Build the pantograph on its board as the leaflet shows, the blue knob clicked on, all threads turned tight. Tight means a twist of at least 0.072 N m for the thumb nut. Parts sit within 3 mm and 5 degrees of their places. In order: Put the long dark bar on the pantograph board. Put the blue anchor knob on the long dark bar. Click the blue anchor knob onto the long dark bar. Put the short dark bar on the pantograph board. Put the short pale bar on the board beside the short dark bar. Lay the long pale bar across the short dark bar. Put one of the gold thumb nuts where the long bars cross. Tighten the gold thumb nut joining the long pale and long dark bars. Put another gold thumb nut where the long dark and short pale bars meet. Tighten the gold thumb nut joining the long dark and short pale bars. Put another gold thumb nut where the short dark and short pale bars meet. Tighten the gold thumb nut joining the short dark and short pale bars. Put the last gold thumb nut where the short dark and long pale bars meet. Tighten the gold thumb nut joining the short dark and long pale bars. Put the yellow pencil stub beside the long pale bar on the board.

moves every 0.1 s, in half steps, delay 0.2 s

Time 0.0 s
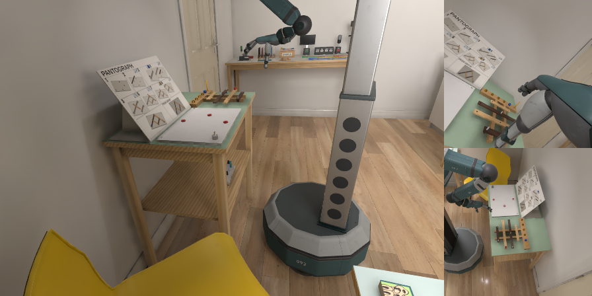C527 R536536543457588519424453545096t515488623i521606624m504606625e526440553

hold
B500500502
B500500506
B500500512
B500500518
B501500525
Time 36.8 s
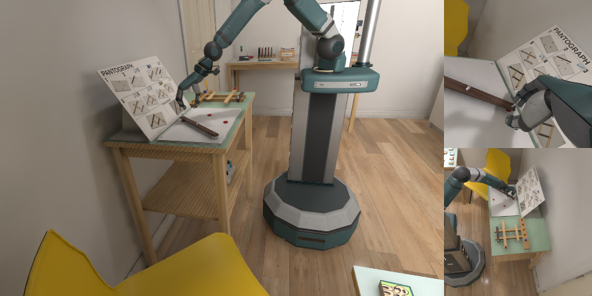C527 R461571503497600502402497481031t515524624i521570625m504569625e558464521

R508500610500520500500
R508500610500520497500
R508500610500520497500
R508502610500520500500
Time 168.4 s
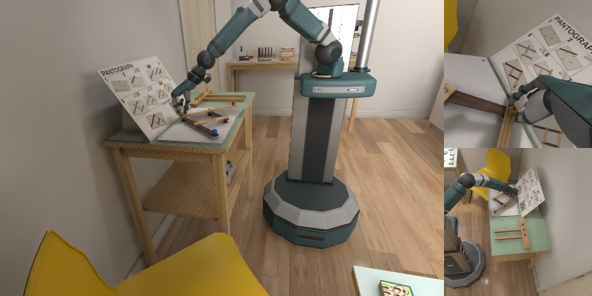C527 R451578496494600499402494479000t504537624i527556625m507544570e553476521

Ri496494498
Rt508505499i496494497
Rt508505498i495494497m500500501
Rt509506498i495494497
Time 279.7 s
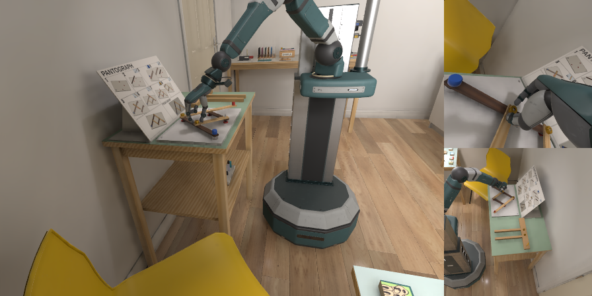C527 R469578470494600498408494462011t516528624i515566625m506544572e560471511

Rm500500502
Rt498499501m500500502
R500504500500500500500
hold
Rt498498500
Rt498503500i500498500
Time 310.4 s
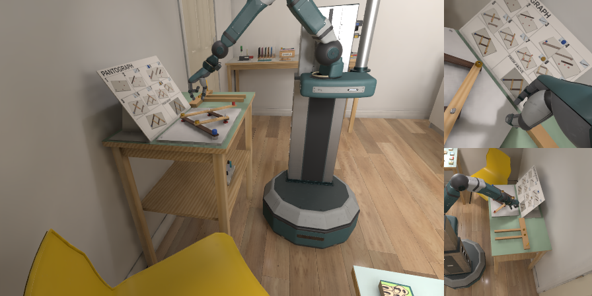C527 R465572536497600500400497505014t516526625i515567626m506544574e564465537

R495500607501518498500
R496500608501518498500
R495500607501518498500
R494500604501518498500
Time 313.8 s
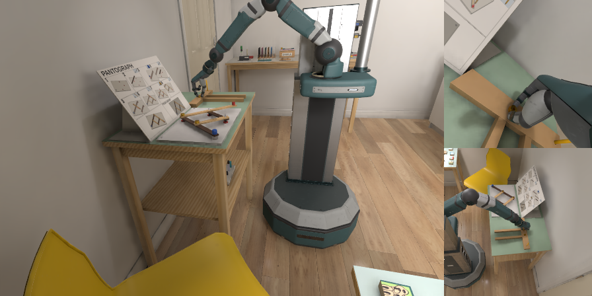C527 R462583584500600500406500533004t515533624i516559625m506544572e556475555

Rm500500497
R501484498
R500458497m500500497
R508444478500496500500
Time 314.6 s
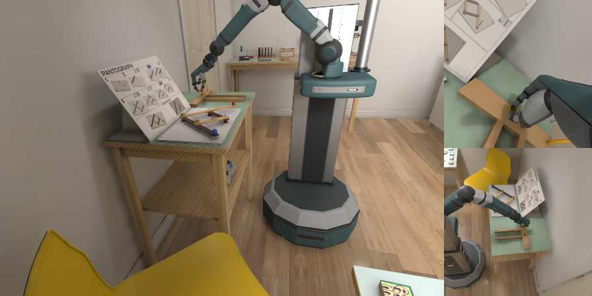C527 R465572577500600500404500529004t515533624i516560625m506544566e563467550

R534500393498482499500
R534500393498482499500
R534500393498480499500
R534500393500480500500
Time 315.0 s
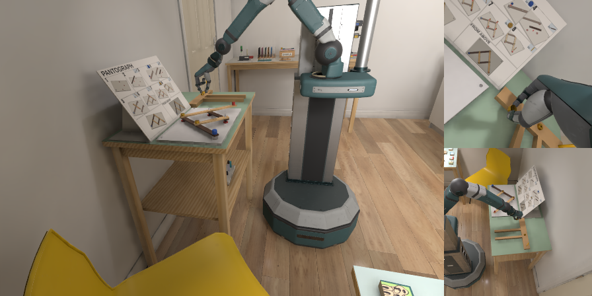C527 R472571555500600500401500517004t516533624i516560625m507544563e569461541

R534500393500478500500
R532500392498478499500
R534500390498478499500
R535500392498478499500
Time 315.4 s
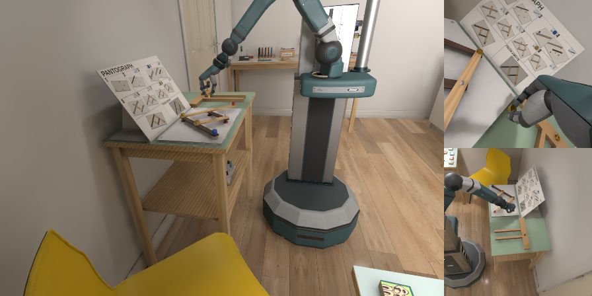C527 R481571531500600501400500499004t516533624i516560625m507544563e574458534

R535500392498478499500
R534500390498476499500
R535500389500476500500
R535500392500476500500
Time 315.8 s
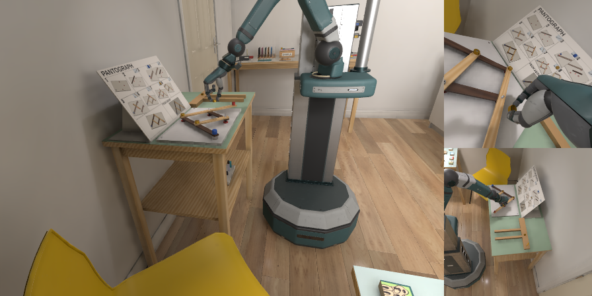C527 R488571509500600501401500483004t516533624i516560625m507544563e577456528

R534502396500478500500
R530508410498480499500
R522520435498486499500
R513520462
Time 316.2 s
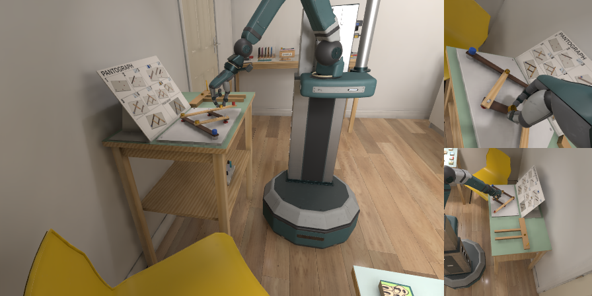C527 R495572490500600501405500468004t516533624i516560625m507544563e579456521

R505512481
R502504494500498500500
R501500498
hold
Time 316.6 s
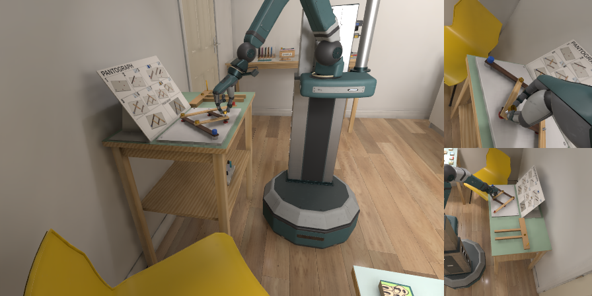C527 R497575484500600500407500464004t516533624i516560625m507544563e578457519

hold
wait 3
R502502501
R502504501
R502506501
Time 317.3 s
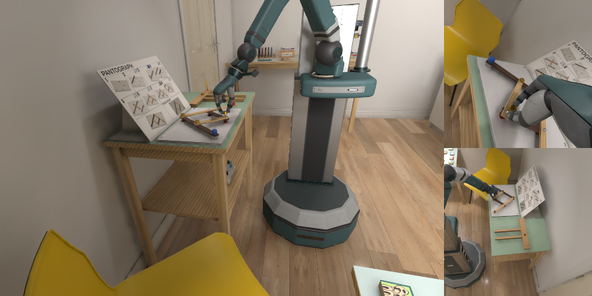C527 R497575484500600500407500463004t516533624i516560625m507544563e578457519

R500506500
R500506500
R500508500
R500510500
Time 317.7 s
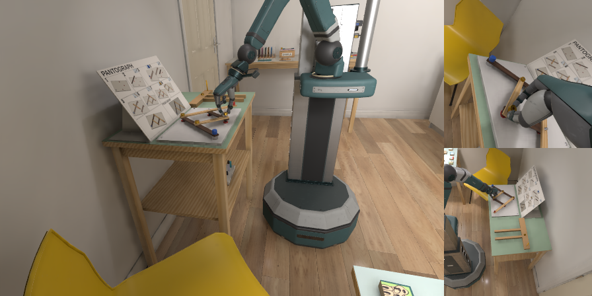C527 R497576484500600500407500463004t516533624i516560625m507544563e577458519

hold
R500502500
hold
hold
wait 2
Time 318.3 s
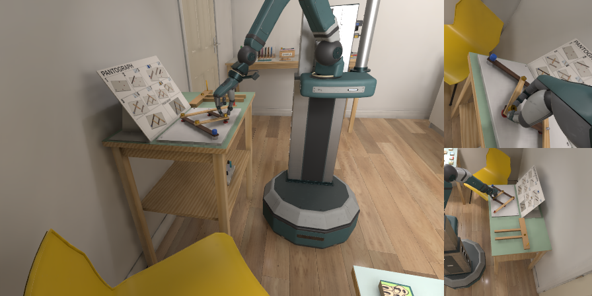C527 R497578484500600500407500463006t516531624i516561625m507544563e576458519

hold
Rt501506499i500495499
Rt501500500i500499500
Rt500498500i500502500
Rt500497500i500503500
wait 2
Rm500499503
Rt500499500i500501500m500499507
R501500498497500503500t499499500i499501500
R501500498495500509500m500500504
R503500500495500512500m500500502
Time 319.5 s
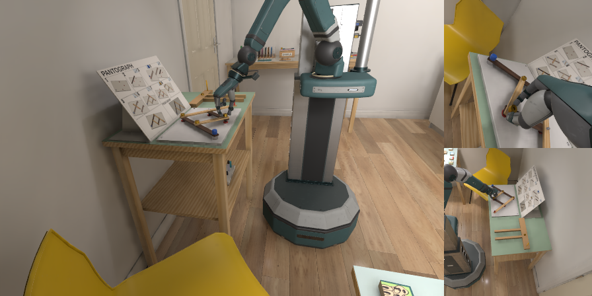C527 R497578484499600500407499464009t516529624i516564626m507543569e576458518

Rm500500502
hold
Rm500500502
Rm500500502
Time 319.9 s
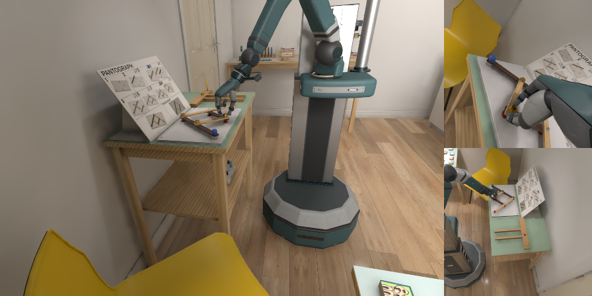C527 R497578484494600498407494464010t515529624i515564626m507543572e577458519

Rt500505500i501494500m500501503
hold
Rt500505500
Rt500501500
Rt500505498i500494498m500500499
Rt500508497i501491497m500500497
hold
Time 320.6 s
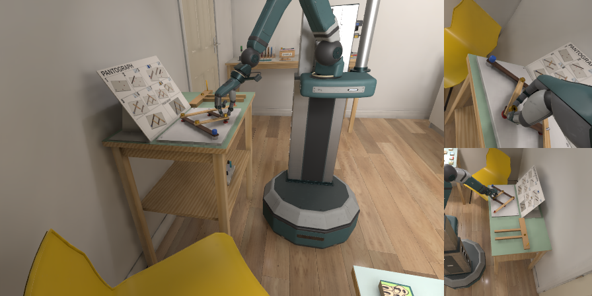C527 R497578484494600498407494464005t515532625i516561626m507544574e577458519

Rt500509498m500500497
Rt501508498m500500497
Rm500500497
Rm500500497
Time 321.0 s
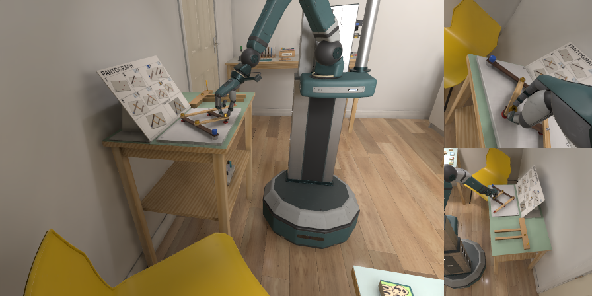C527 R497578484494600498407494464004t515532624i516560625m507544569e577458519

hold
Ri501492498m500500497
hold
hold
Rm500500497
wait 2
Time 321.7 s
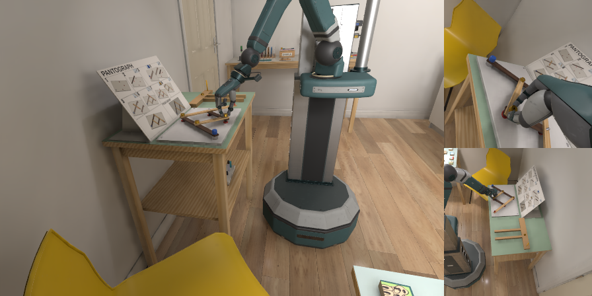C527 R497578484494600498407494464004t515532624i516560626m507544565e577458519

Rm500501498
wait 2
Rt501504499i501497499m500499502
Rt500496500i500504500m500499503
Rt498495500i501505500m500499504
Rt494497500i505503500m500500503
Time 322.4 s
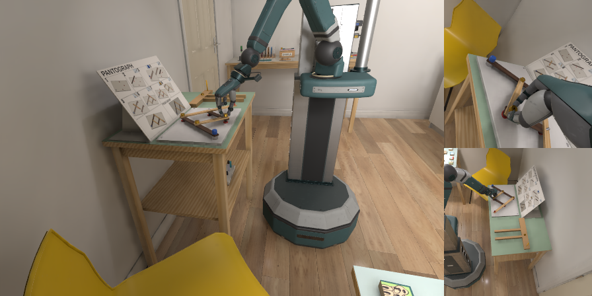C527 R497578484494600498407494464005t515532624i516560626m507545564e577458519

Rt490501500i510499500m500500503
Rt488505500i512495500
Rt491507500i508493500
Rt498508500i502492499m500500501
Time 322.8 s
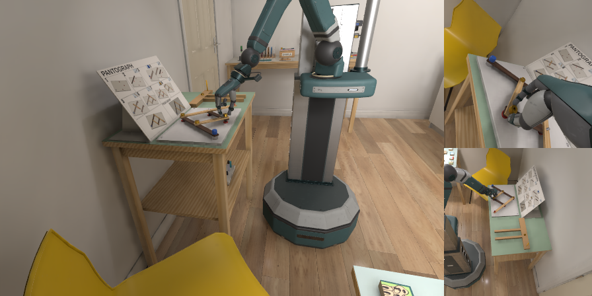C527 R497578484494600498407494464008t506530624i525562626m507544568e577458519

Rt505509499i496491498m500500501
Rt508510499i494490498
Rt508505499i495494498m500500501
Rt508505499
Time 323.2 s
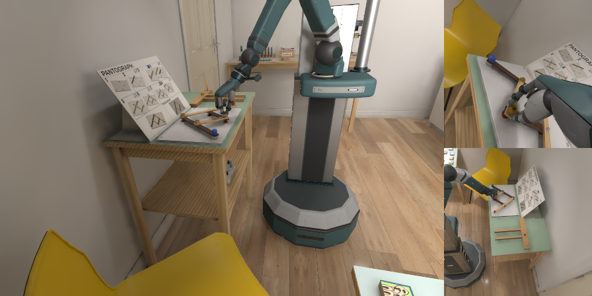C527 R497578484494600498407494464000t504537624i526555625m507544569e577458519

Rt508505499
Rt509505498i497494497m500500501
Rt509506498i495494497
Rt510506498i495494497
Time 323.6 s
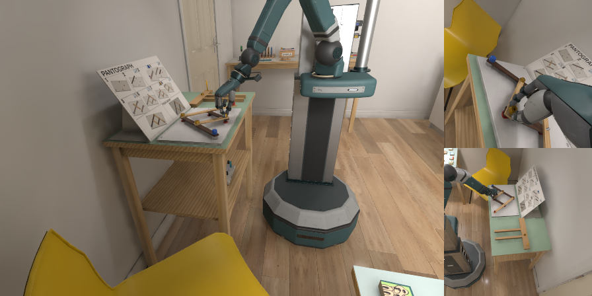C527 R497578484494600498407494464000t506536624i524556626m507544570e577458519

Rt510508498i495493498
Rt509509497
Rt508510497
Rt504499500i499501500
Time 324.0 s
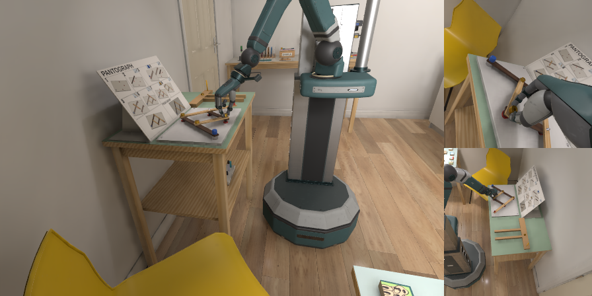C527 R497578484494600498407494464004t512533625i517560626m507544570e577458519

Rt502496500i499503499
Rt501495500i499504499
Rt496497499i502503499
Rt491500500i508500500
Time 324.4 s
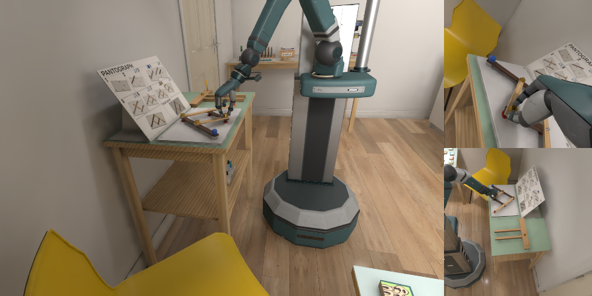C527 R497578484494600498407494464008t516530624i515562626m507544570e577458519

Rt487504500i512496500
Rt488506500i511494500
Rt494507500i505493500
Rt502509500i499492499
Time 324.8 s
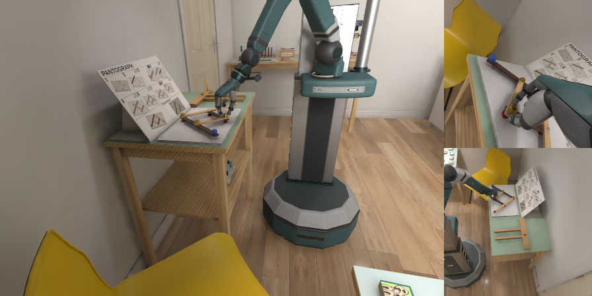C527 R497578484494600498407494464007t506530624i525562626m507544570e577458519

Rt507510499i495490498
Rt509507499
Rt508505499i496494498
Ri496494498
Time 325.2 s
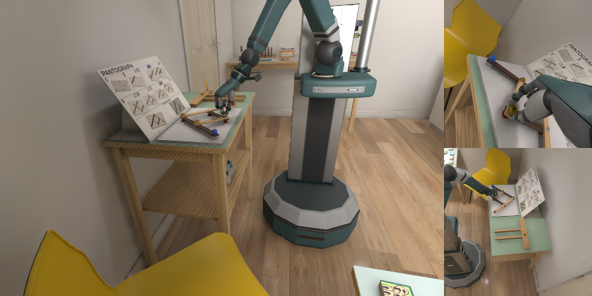C527 R497578484494600498407494464000t504537625i526555626m507544570e577458519

Rt508505498i495494497
Rt509505498i495494497
Rt510506498i495494497
Rt510507498i496493497
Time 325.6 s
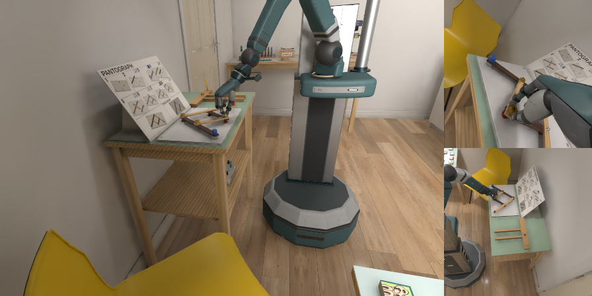C527 R497578484494600498407494464000t506535624i523557626m507544570e577458519

Rt509509497i496492497
Rt508509497
Rt504500500i498500500
Rt503498500i500503500
